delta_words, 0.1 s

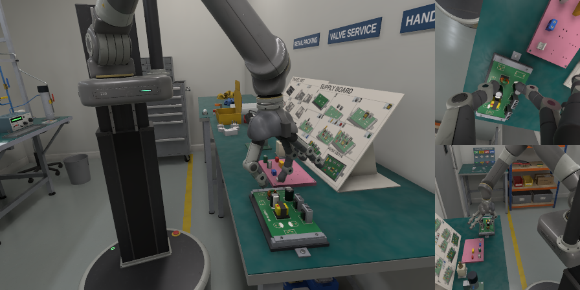R 128 277 571, 7 100 2, 92 -7 39, 32, tips 0 -29 176, 30 124 157, 0 27 178, -30 124 157. Base. Camera 1159, -1 31 95, 100 4 0

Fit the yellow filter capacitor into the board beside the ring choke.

R right 8 up 5 away 23 cw 14 tipleft 1 open 1t500500500i500500500m500500500r500501499 B500500500
